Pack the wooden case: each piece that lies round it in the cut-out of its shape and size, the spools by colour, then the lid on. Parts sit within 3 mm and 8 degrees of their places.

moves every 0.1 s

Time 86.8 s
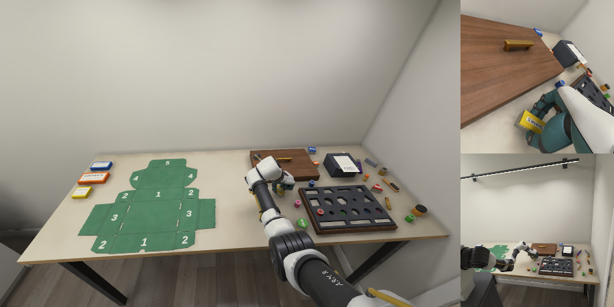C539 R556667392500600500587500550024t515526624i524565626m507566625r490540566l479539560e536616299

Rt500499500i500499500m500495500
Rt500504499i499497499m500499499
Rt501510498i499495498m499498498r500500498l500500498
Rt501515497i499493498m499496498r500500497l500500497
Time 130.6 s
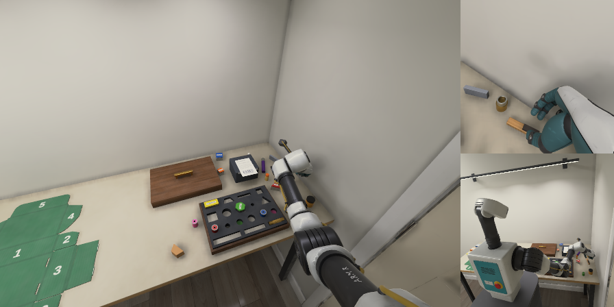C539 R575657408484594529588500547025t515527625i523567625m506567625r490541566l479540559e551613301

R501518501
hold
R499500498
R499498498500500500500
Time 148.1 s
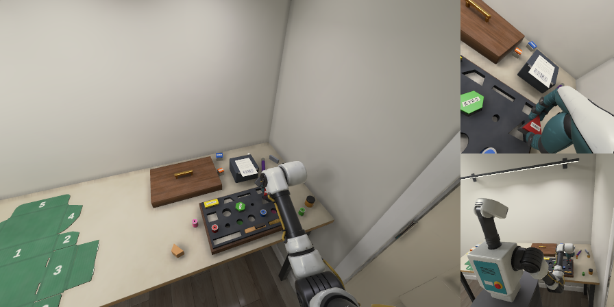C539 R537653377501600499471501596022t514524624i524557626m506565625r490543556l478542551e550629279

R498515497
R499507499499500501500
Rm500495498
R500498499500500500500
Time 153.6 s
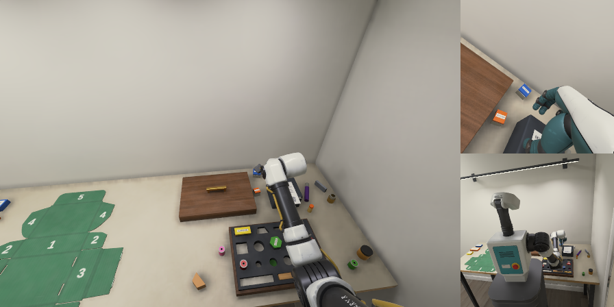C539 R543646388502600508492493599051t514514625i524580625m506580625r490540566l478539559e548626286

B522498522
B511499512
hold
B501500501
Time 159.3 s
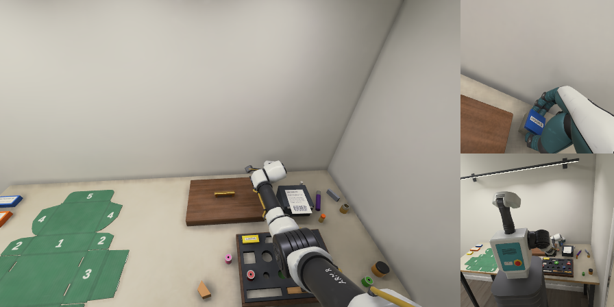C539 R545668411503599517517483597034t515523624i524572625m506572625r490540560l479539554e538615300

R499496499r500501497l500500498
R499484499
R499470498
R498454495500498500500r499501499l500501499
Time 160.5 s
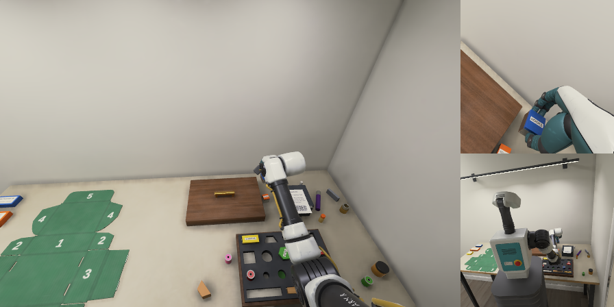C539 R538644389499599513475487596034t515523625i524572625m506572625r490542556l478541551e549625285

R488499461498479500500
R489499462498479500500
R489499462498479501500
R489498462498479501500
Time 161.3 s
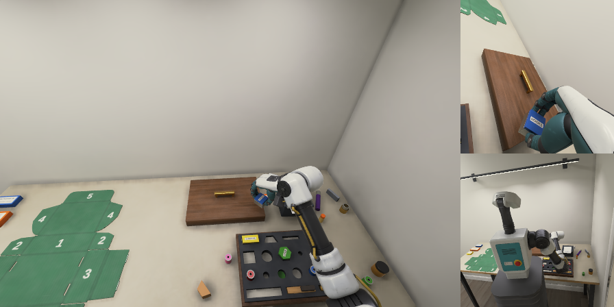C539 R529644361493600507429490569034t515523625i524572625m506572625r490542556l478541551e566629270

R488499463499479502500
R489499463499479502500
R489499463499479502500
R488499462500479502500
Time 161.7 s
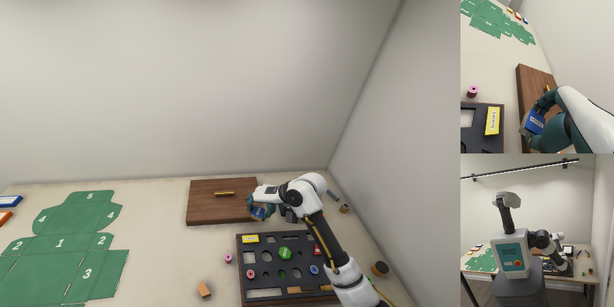C539 R524644345490599504410489543034t515523625i524572625m506572625r490542556l478541551e573627265

R488499462500479502500
R488499463500479502500t502513497m500494499r500501499l500501500
R488500464500480502500
R489503466500481503500
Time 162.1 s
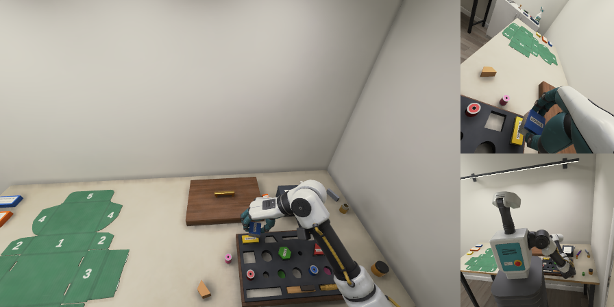C539 R520644330487599501402487516034t515523624i524572625m506572625r490543556l478542551e577627260

R489509467500482503500
R491519474500485502500
R493527481500489501500
R496529490
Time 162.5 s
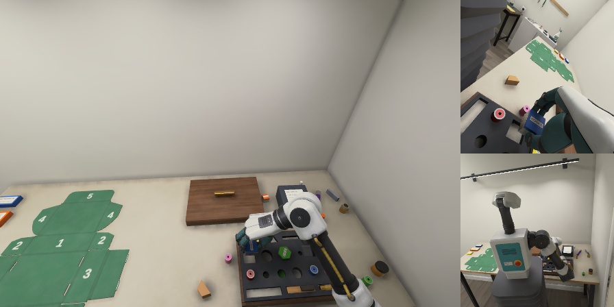C539 R516650320484599499401484496034t516523624i524572625m506572625r490543556l478542551e574629253

R497525496500498500500
R499515499
R499505500
hold
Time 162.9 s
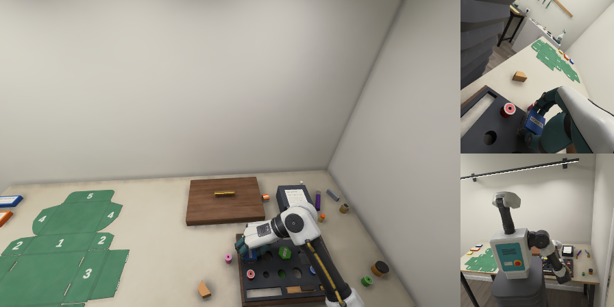C539 R516658318484599498402484493034t516523624i524572625m506572625r490543556l478542551e571631250

hold
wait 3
R498499501
hold
hold
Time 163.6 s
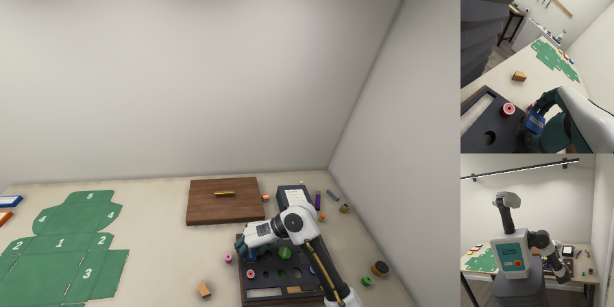C539 R516658318484599498402484493034t516523624i524572625m506572625r490543556l478542551e570631251

R499499501t500513497
hold
R499499500
hold
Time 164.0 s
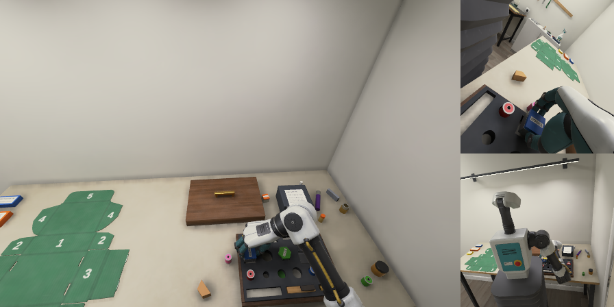C539 R516658319484599498402484493034t515523624i524572625m506572625r490543556l478542551e570631251

R500500500
R501501500
R500502500
R499502500
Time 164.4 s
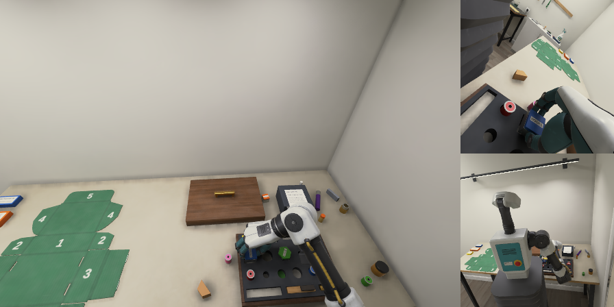C539 R516659318484599498402484493034t515523624i524572625m506572625r490543556l478542551e570631251

R499502500
R499502500
R499502500
R499502500
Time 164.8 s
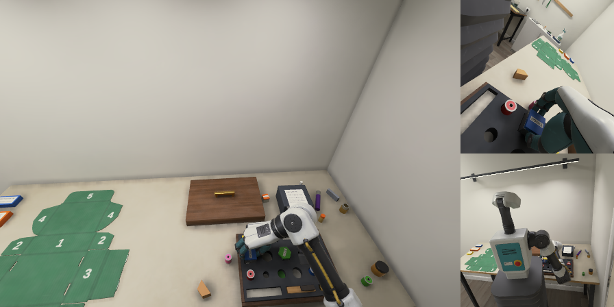C539 R516661319484599498402484493034t515523624i524572625m506572626r490543556l478542551e570631250

hold
hold
hold
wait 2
R499499499
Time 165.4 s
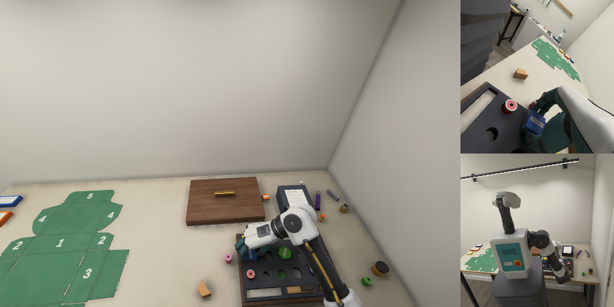C539 R516661319484599498402484493034t515523624i524572625m506572626r490543556l478542551e570631250

hold
hold
hold
R500500500
R500501500t501509498i500496499m499495498
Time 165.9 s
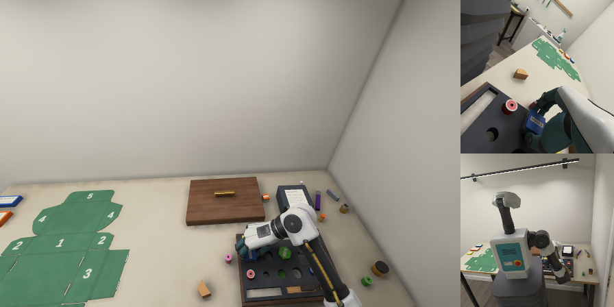C539 R516661318484599498402484493034t515523624i524572625m506572626r490543556l478542551e570631250

Rt500503500i500499500m500498500
Rt500499500i500501500m500501500
Rt500497500i500503500m500503500
Rt500496500i500504500m500504500
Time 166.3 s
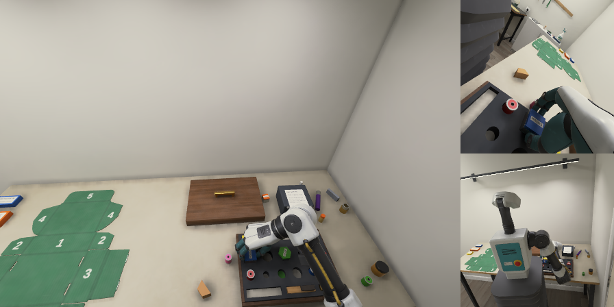C539 R517661318484599498402484493038t515522624i524574625m506574626r490543556l478542551e570631250

hold
Rt500497500i499500500r500500501
Rt500497500i500499500
R498499500t500497500
Rt500498500
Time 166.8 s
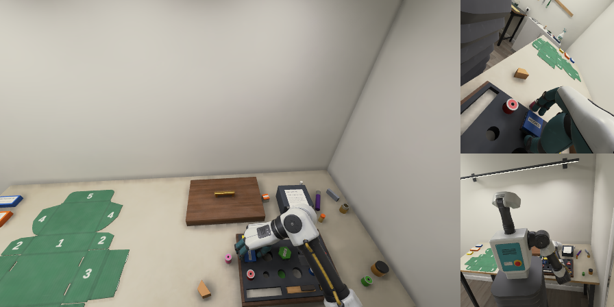C539 R517661318484599498402484493044t515518624i524576625m506577626r490543556l478542551e570631250

hold
hold
R500487501
R502474504499502500500t500505500i500495500m500494499r500498510l501497509
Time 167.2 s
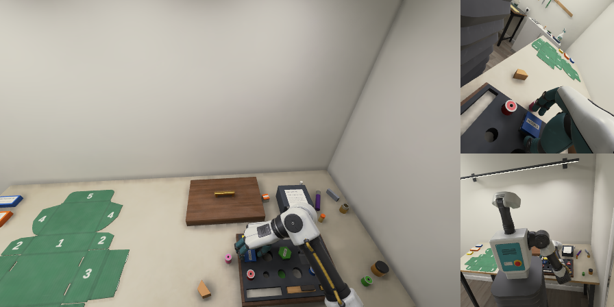C539 R517658319484599498402484493044t515517624i524576625m506577626r490542557l478542551e570631250

R510464514499506499500t500505500
R518465524498511498500t500505500i500495500m500494500
R526474533498516498500t500504500i500495500m500495500r500500502
R530487538497518498500t500504500
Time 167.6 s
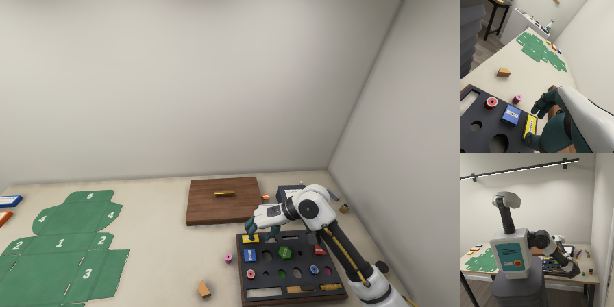C539 R525647329486599498402486510031t515523624i524569625m506569625r490541566l479539560e585623259

R531496540498519498500t500501500i500499500m500499500
R531499541498519497500t500505499i499497499m500497499r500500499l500500499
R531499540498520497500t499500500i500499500m501500500r500499500l501500500
R531499540498519497500t500504499i500498499m500498499r500500499l500500499
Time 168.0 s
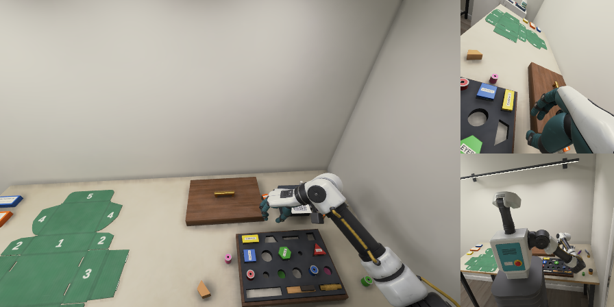C539 R538647345489599498407490537026t515526624i524566625m507567625r490540566l479539559e592615265

R532499541499519497500t500507498i500496499m500497499r500500497l500500498
R532499541499519497500t500500501i500501500m500500501r500500501l500500501
R532499540499520497500t500497501r500500501l500500501
R531499539499520497500t500496501i500503501m500502501
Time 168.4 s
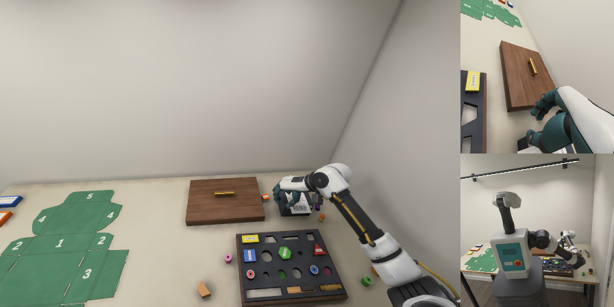C539 R552647361491600498420494560025t515527624i524567625m507567626r490540566l479539560e592613272

R531499540499520497500
R531499540500519497500
R531499540500519497500
R532499540500519497500
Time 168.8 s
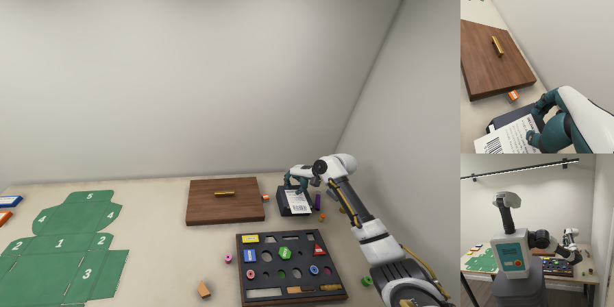C539 R565647378494600499439497579026t515526624i524567625m506567625r490540566l478539559e587612280

R531498539500519497500
R531498540500519497500
R530500539500519497500
R529503537500518497500
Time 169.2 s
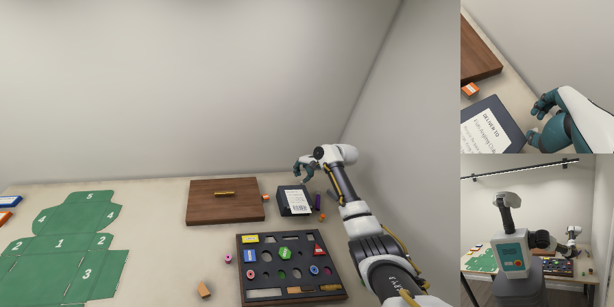C539 R577647392496600499459499591026t515526624i524567625m506567625r490540566l478539559e579609292

R522513529501515497500
R514522520501510497500
R507526508500505498500
R502523502
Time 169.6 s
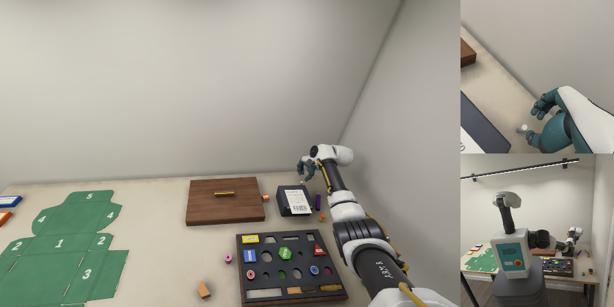C539 R585656401499600499474501597026t515526624i524567625m506567625r490540566l478539559e572605301

R499514499
R498504499501500499500
hold
hold
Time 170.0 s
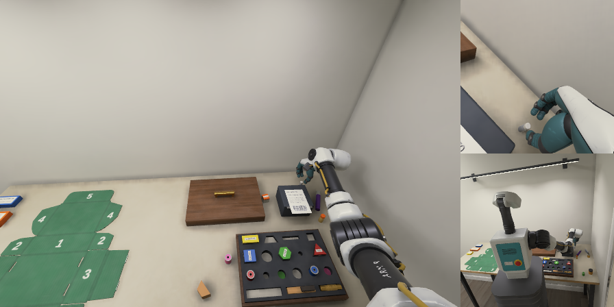C539 R584659401500600500474500597026t515526624i524567625m506567625r490540566l478539559e571606302

hold
hold
R499497497
hold
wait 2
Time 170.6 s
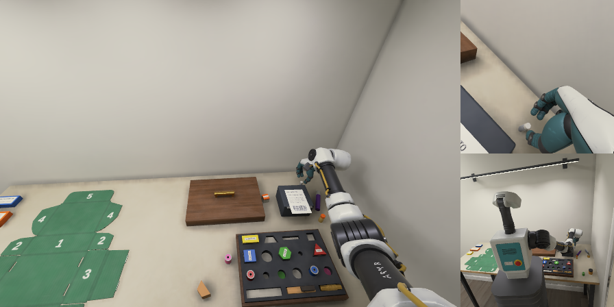C539 R584658401500600500474500597026t515526624i524567625m506567625r490540566l478539559e571606301

R499504498
R498511498
R498515498
R498513499
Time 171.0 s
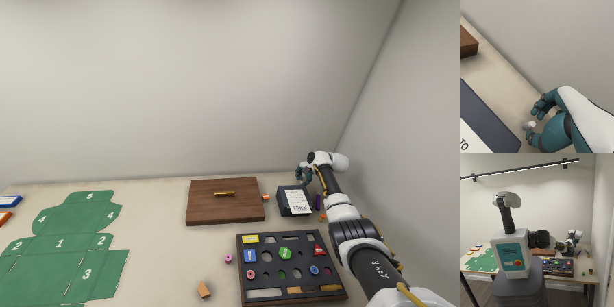C539 R584663401500600500474500597026t515526624i524567625m506567625r490540566l478539559e570606301

R499507499
hold
hold
Rt500505500i500495500m500495500
hold
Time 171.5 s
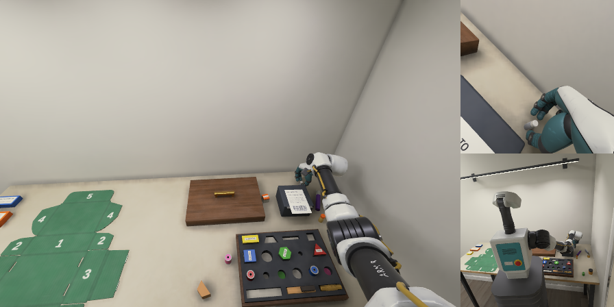C539 R584665401500600500474500597024t515527624i524566625m506566626r490540566l478539559e569606302

Rt500505500i500495500m500494500
Rt500504500i500495500m500494500
Rt500504500i500495500m500494500
Rt500504500i500495500m500494500
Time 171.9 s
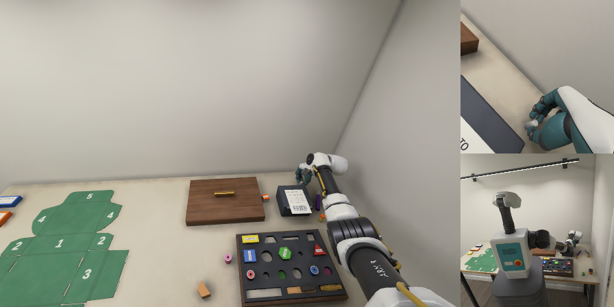C539 R584665401500600500474500597011t515533624i524559626m506558626r490540566l478539559e569606302

Rt500504500i500494500m500494500
Rt499500500i500494500m500499499
Rt500499500i500494500
Rt500506498i499499499m500496498
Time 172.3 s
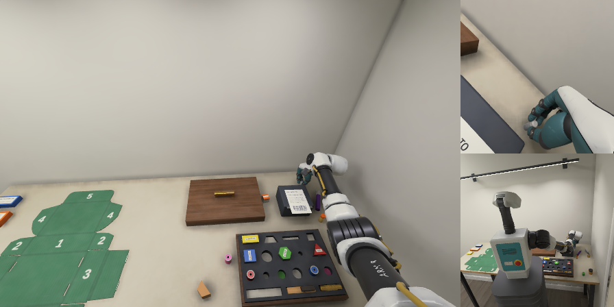C539 R584665401500600500474500597007t515533625i524554626m507556625r490540566l478539559e569606302

Rt501512497i499498498m499494498r500500497l501500498
Rt501511497i499499498
Rt501510497i499497498r500500497l501500497
Ri499495498m500494498r500500497
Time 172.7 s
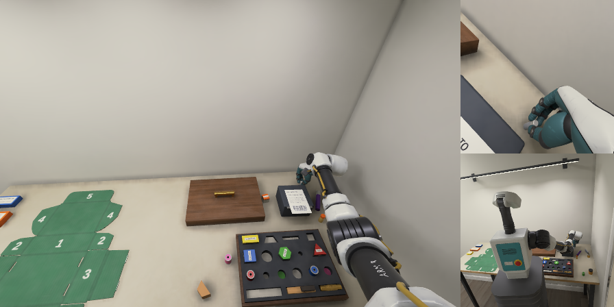C539 R584665401500600500474500597004t515536624i524555625m506555625r490540563l479539558e569606302

Rr500500497l501500498
Rr500500497l500500498
hold
Ri499496499r500501497l500500498
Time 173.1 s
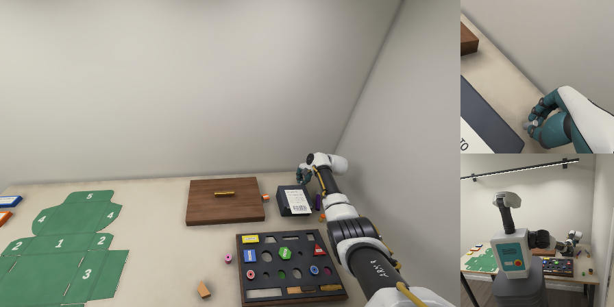C539 R584665401500600500474500597004t516536624i524554625m506554626r490540559l479539554e569606302

R499491498
R499478498l500501498
R499462498r499501498
R499449496500501500500
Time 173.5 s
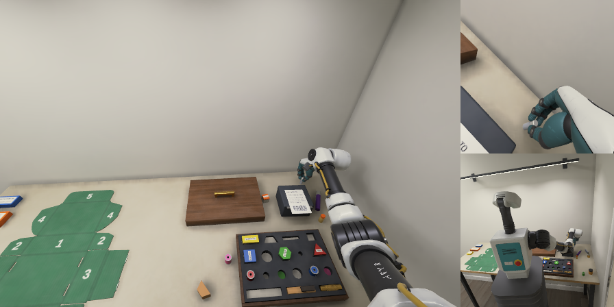C539 R584655400500600500474500597004t516536624i524554625m506554626r490541557l479540552e571606300

R497449488500504499500
R492460475500508499500m499494497r500502499l500501499
R488475462499512499500t500511497i499495498m499493496
R485487452499516499500t500512496i498495498l500501499
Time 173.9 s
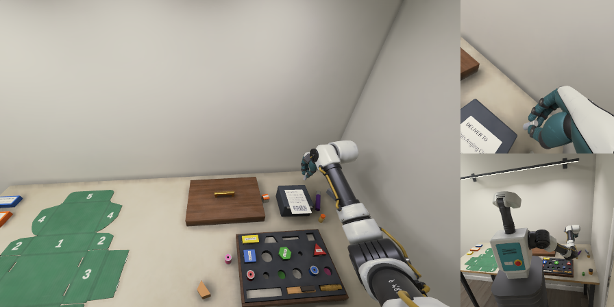C539 R581641390502600500487500599003t516536624i524554625m506554625r490543556l478541551e579611291

R482494446499519498500i498495498m500493496
R481499442499520498500t500512496
R480499441499520498500
R481500441499521498500
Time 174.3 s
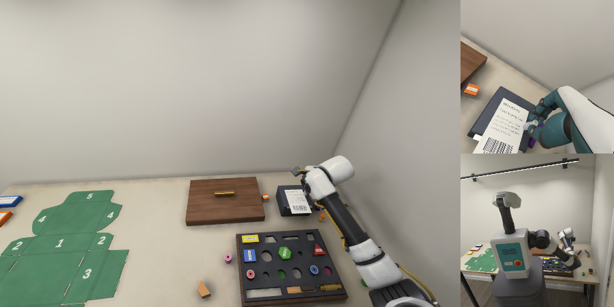C539 R574641368504600499514500599003t516536624i523554625m506554625r490543556l478542551e585618272

R481500442500521498500
R481500442500521498500
R480500441499520497500
R480500441499520497500
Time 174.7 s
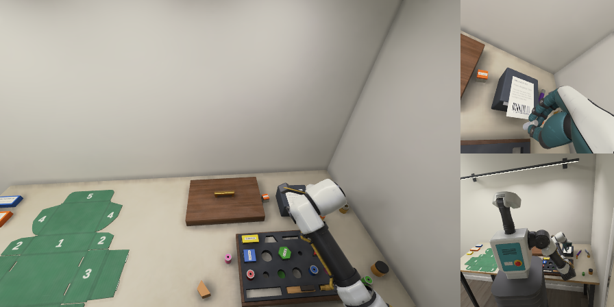C539 R567640348507600499538499593003t516536624i523554625m506554625r490543556l478542551e577627257

R480501443500520497500
R481505446500520497500
R483509451499518497500
R489510468499511498500
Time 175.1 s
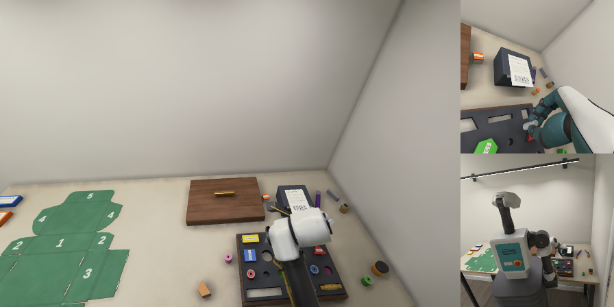C539 R560643324510600497563496578003t516536624i523554625m506554625r490543556l478542551e550636241

R495506486
Rt498510497i499496499
R499500501499500500500t498508498i500497499m500494497
hold
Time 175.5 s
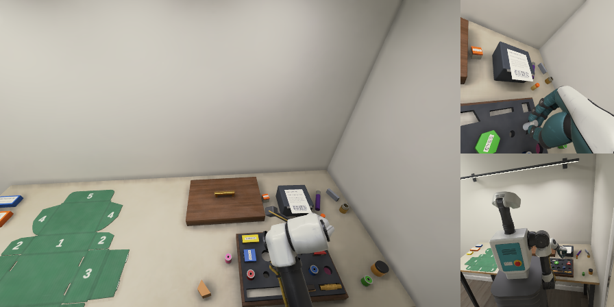C539 R560644323510599497564496577004t515536624i524554625m506554625r490543556l478542551e545636237

hold
R498499500
R499500500500499500500
R499503499500496500500
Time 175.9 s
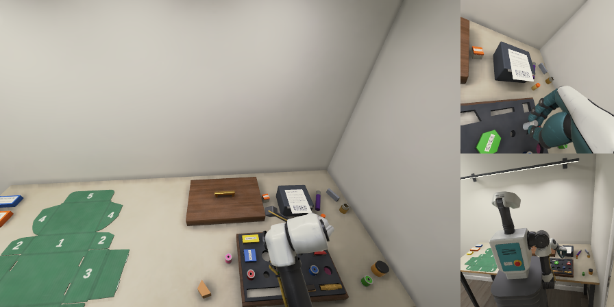C539 R560644323510599497563496577004t515536625i524554625m506554625r490543556l478542551e545636237

R498505498500493500500
R497506498500491500500
R497506497500490500500
R498508497500490500500
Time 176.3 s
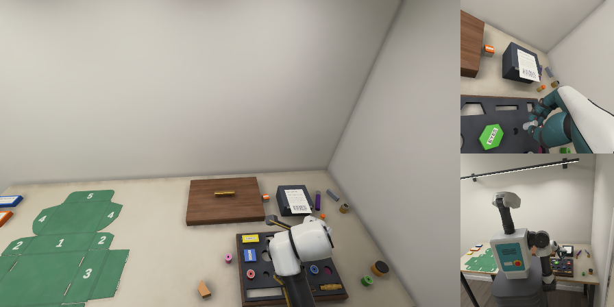C539 R559647322510599498553496585004t515536625i524554625m506554625r490543556l478542551e548635232

R498510498500491500500
R498513498500492500500
R498515499501494500500
R498516499
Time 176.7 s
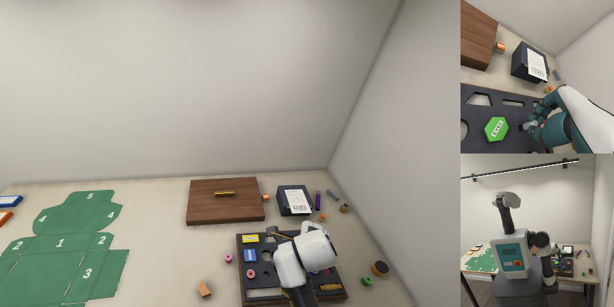C539 R559652321510599499545496589004t515536625i524554625m506554625r490543556l478542551e553634226

R498513500
hold
hold
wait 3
R499500502
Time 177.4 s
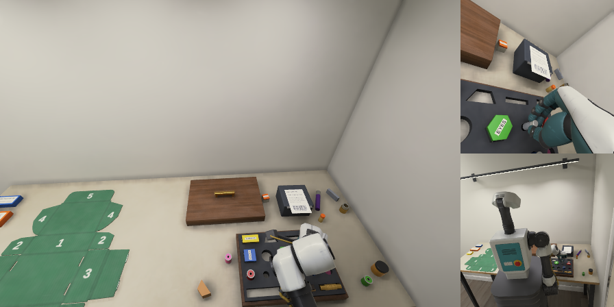C539 R559656321510599500544496590004t515536625i524554625m506554625r490543556l478542551e553633224

hold
hold
hold
R499499499
hold
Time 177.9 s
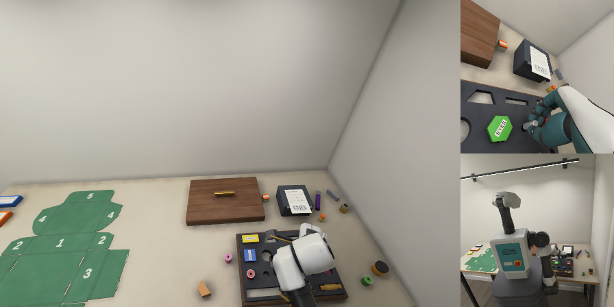C539 R559656322510599500544496590004t515536625i524554625m506554625r490543556l478542551e553633224

R500500499
R499501500
R499502500
hold
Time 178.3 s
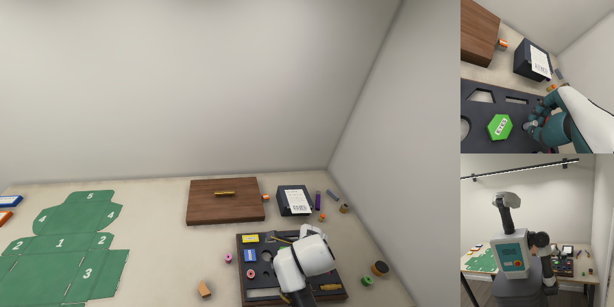C539 R559657321510599500544496590004t515536625i524554625m506554625r490543556l478542551e553633224

R499501500t500509497i499498499m499493496
R499501500
R499501500
hold
